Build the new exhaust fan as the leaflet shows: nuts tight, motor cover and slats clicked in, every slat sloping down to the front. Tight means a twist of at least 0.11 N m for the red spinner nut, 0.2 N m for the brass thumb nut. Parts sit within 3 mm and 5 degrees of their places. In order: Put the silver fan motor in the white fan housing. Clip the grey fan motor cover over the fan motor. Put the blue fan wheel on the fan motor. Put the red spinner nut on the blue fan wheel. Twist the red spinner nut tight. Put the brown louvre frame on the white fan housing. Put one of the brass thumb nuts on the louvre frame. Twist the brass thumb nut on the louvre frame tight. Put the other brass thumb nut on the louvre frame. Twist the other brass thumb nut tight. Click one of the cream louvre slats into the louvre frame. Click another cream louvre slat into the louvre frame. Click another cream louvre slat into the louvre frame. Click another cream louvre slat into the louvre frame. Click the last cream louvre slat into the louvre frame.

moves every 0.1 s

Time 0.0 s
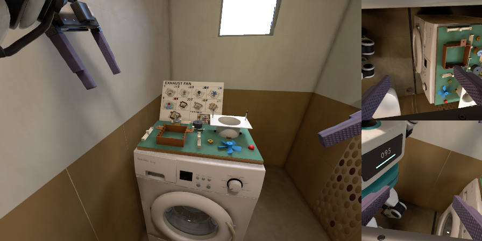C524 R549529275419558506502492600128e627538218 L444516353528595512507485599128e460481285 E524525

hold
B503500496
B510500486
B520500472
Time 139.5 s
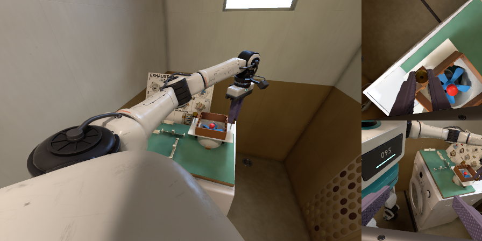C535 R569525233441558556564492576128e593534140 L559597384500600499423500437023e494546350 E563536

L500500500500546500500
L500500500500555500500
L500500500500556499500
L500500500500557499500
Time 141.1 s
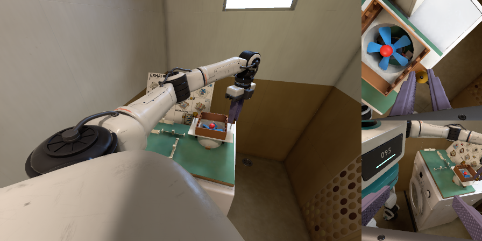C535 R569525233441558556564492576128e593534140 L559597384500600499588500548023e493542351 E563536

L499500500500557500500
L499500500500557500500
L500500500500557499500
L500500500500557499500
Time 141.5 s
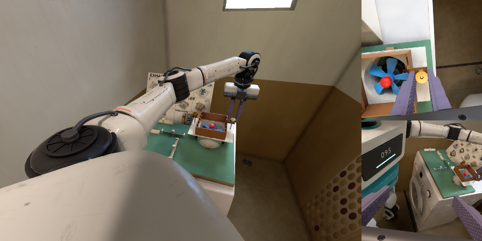C535 R569525233441558556564492576128e593534140 L559597384500600499594500465023e493542351 E563536

L499500500500553499500
L500500500499533500500
L500500500499512500500
hold
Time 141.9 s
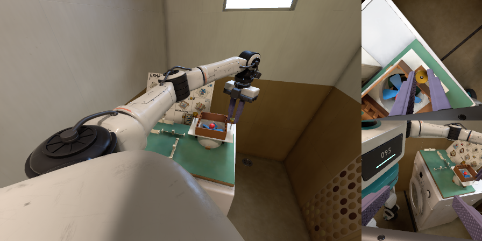C535 R569525233441558556564492576128e593534140 L559597384500600499564500424023e493541351 E563536

hold
L500500500500500500513
hold
hold
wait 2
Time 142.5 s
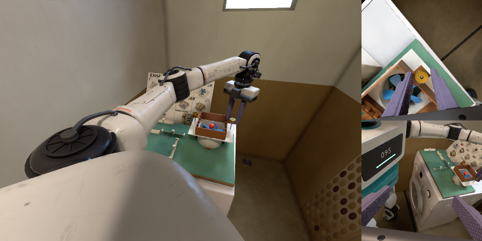C535 R569525233441558556564492576128e593534140 L559597384500600499564500423036e493541351 E563536

hold
L500500500500496500500
L500500500500476500500
L500500500500455500500
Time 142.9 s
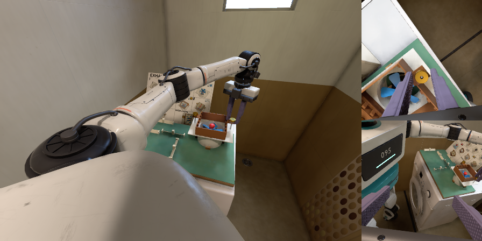C535 R569525233441558556564492576128e593534140 L559597384500600499575500434036e493541351 E563536

L500500500500445500500
L500500500500443501500
L500500500500443501500
L500500499500443500500
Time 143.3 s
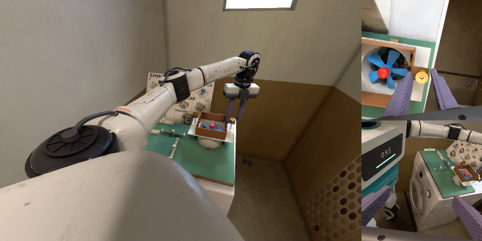C535 R569525233441558556564492576128e593534140 L559597384500600499599501512036e493542351 E563536

L500500499500443500500
L500500501500443501500
L500500501500444501500
L501500500500444500500
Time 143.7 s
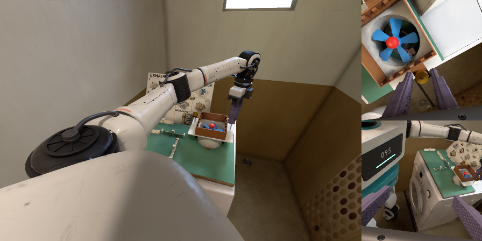C535 R569525233441558556564492576128e593534140 L559597384499600499556501583036e494542351 E563536

L500500500500443500500
L500500500500443500500
L500500500500443501500
L500500500500443501500e503505499
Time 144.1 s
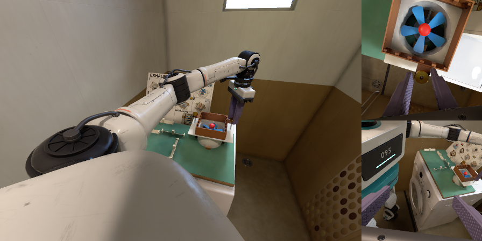C535 R569525233441558556564492576128e593534140 L559597384500600499474501597036e494543350 E563536

L500501500501443501500
L500501500501444501500
L500499500500444500500
L500500500500443500500
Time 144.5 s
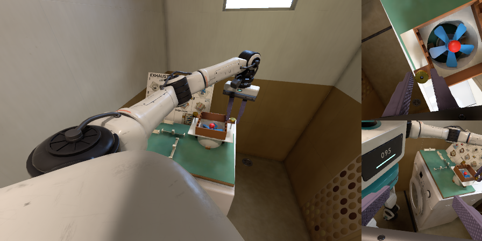C535 R569525233441558556564492576128e593534140 L559597384500600499410500544036e494545350 E563536

L499500500500443501500
L500500500500443501500
L500500500500443500500
L500500500500447500464
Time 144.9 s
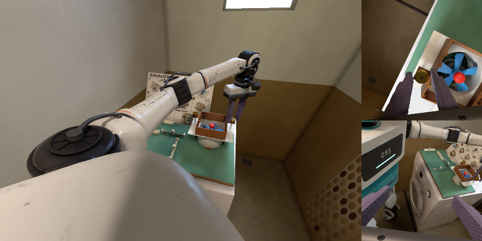C535 R569525233441558556564492576128e593534140 L559597384500600499408500461036e494546350 E563536

L499500500500467501500
L500501500500488501500
L500500500
hold
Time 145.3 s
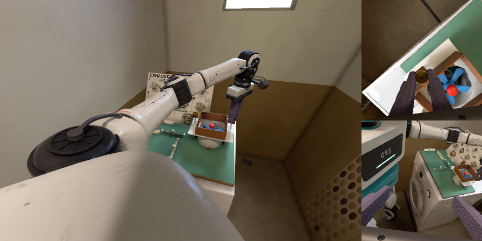C535 R569525233441558556564492576128e593534140 L559597384500600499424499435024e494546350 E563536

hold
L499499500500505500500
L500500500500525500500
L500500500500547499500
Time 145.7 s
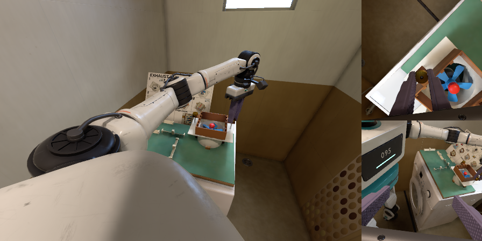C535 R569525233441558556564492576128e593534140 L559597384500600499414499448023e494546350 E563536

L500500500500557499500
L500500500500559499500
L500500500500559499500
L500500500500559499500
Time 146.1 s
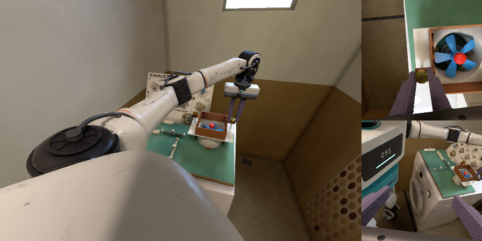C535 R569525233441558556564492576128e593534140 L559597384499600499405500532023e494545350 E563536

L500500500500559499500
L500500500499559499500
L500500500499560499500
L500500500499560499500
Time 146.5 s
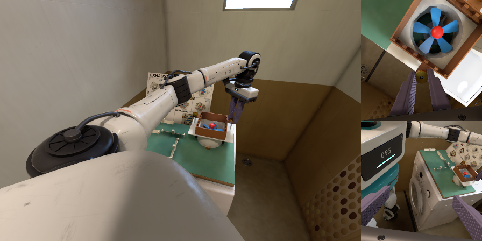C535 R569525233441558556564492576128e593534140 L559597384500600499466500594023e494544350 E563536

L500500500499559499500
L500500499499559499500
L500500499500559499500
L500500499500559499500
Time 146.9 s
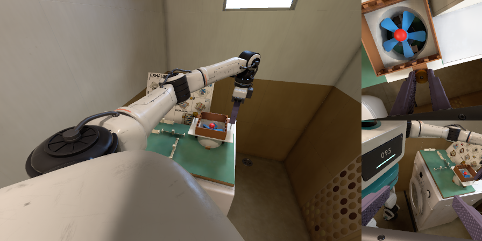C535 R569525233441558556564492576128e593534140 L559597384500600499552501586023e493543351 E563536

L499500500500559500500
L499500500500560500500
L499500500500560500500
L499500500500559500500
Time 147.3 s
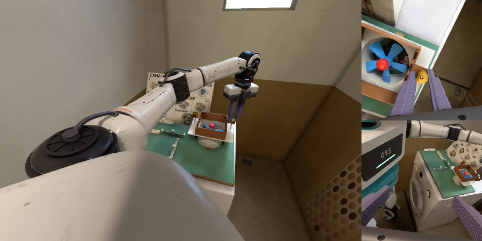C535 R569525233441558556564492576128e593534140 L559597384500600499599500513023e493542351 E563536

L499500500499559499500
L499500500499556499500
L500500500500536500500
hold
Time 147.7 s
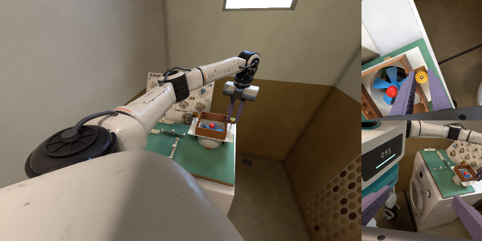C535 R569525233441558556564492576128e593534140 L559597384500600499583499444024e493542351 E563536

hold
hold
L500500500500502500515
hold
hold
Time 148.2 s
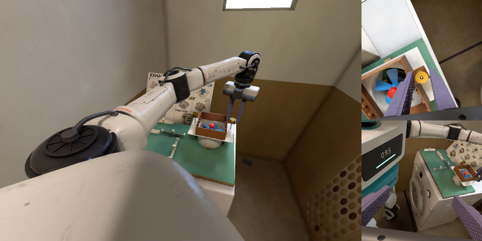C535 R569525233441558556564492576128e593534140 L559597384500600499582500442039e493542351 E563536

hold
hold
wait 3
L499496500
L499490500
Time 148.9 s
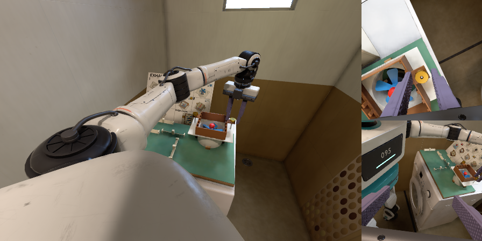C535 R569525233441558556564492576128e593534140 L559597384500600499581500442039e493541351 E563536

L500484500500499500500
L499481500500498500500
L493487502500492500500
L485494504500485500500
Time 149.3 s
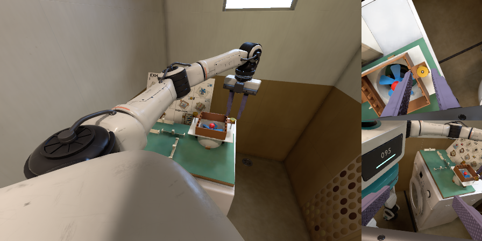C535 R569525233441558556564492576128e593534140 L558590384500600499584500446039e492539351 E563536

L476499508500475500500
L468500510500467500500
L462500512500462500500
L460500512500459500500
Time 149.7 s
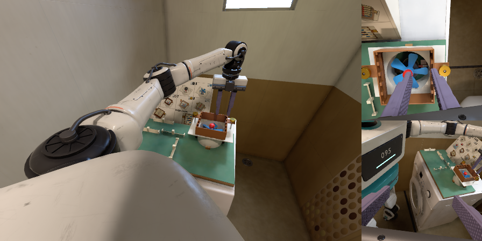C535 R569525233441558556564492576128e593534140 L545590388500600500599500490039e480540354 E563536

L460500512500458500500
L460500513500458500500
L460501513499458500500
L462500512499460500500
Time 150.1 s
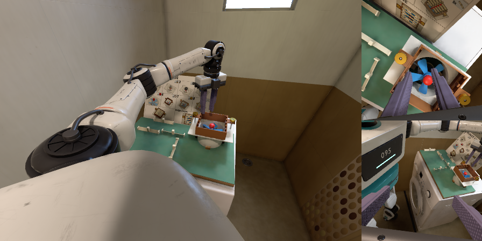C535 R569525233441558556564492576128e593534140 L527590393501600500586499551039e464541356 E563536

L469500509500467500500
L477502507500475501500
L486506504500485501500
L493510502500493500500
